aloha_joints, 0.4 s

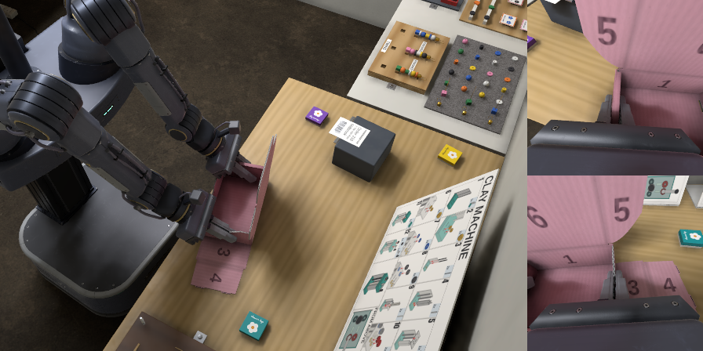R joints -14 68 -7 99 1 -34 -17, 606 -29 808, 74 28 -61, 35 -94 0, 2. L joints -41 73 -36 107 42 -23 6, 549 140 803, 65 25 -72, 36 -93 0, 12. Torso joints 542. Base. Camera 980 -473 1896, -31 47 -83, 84 54 0
[-0.711, 1.281, -0.633, 1.876, 0.741, -0.403, 0.101, 0.10, -0.241, 1.190, -0.128, 1.727, 0.023, -0.600, -0.295, 0.02, 0.542, 0.000, 0.000, 0.000]

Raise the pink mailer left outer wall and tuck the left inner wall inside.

[-0.717, 1.294, -0.639, 1.873, 0.749, -0.421, 0.102, 0.00, -0.236, 1.188, -0.124, 1.727, 0.010, -0.594, -0.294, 0.28, 0.541, 0.000, 0.000, 0.000]
